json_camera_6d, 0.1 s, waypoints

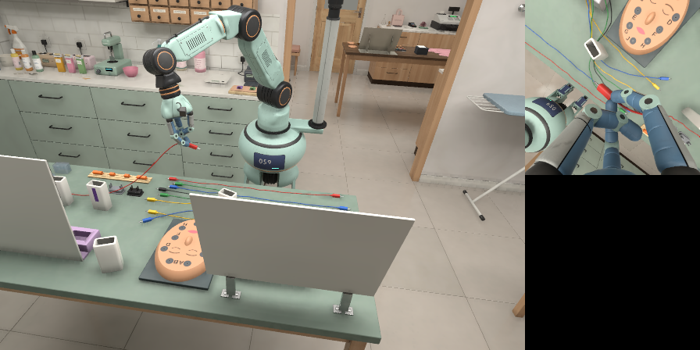R -239 -105 1039, 22 87 44, -98 18 13, 14, tips 0 29 101, 7 2 144, -8 3 143. Base. Camera 755, 4 -84 -54
{"arm": {"position": [-0.239, -0.105, 1.039], "rotation": [-0.034, 0.457, -0.889, -0.976, 0.178, 0.129], "gripper": 0.014, "thumb": [0.000, 0.029, 0.101], "index": [0.007, 0.002, 0.144], "middle": [-0.008, 0.003, 0.143]}, "base": [0.000, 0.000, 0.000]}

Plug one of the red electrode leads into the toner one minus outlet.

{"arm": {"position": [-0.227, -0.155, 1.007], "rotation": [0.013, 0.445, -0.896, -0.994, 0.104, 0.037], "gripper": 0.000, "thumb": [0.000, 0.028, 0.101], "index": [-0.002, 0.001, 0.138], "middle": [0.001, 0.002, 0.139]}, "base": [0.000, 0.000, 0.000]}
